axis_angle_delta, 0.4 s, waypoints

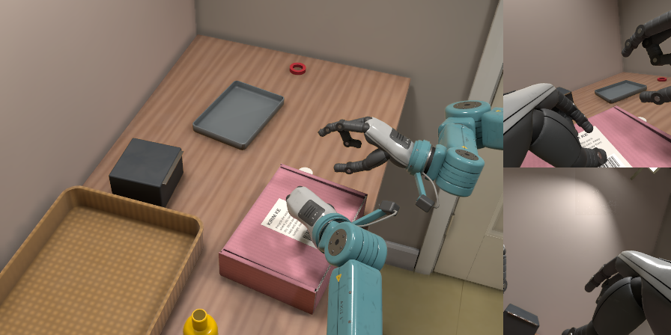R 605 -57 186, 85 17 -50, 52 -12 85, 39, tips 15 10 124, 15 84 125, 7 43 74. L 601 41 122, 9 -61 -79, -95 19 -26, 15, tips 15 -26 125, 15 -68 125, 6 -44 75. Base. Camera 392 783 960, 29 -66 -69, -91 -42 1

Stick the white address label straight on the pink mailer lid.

right position: 0.0 0.0 0.0; rotation: 0.79 0.61 0.04 0.3; gripper: 3.9; thumb: 0.0 0.0 0.0; index: 0.0 0.0 0.0; middle: 0.0 0.0 0.0
left position: -2.1 7.0 3.9; rotation: 0.78 -0.51 -0.36 0.5; gripper: 4.7; thumb: 0.0 2.2 0.0; index: 0.0 -2.1 0.0; middle: 0.0 0.0 0.0
base: 0.0 0.0 0.0
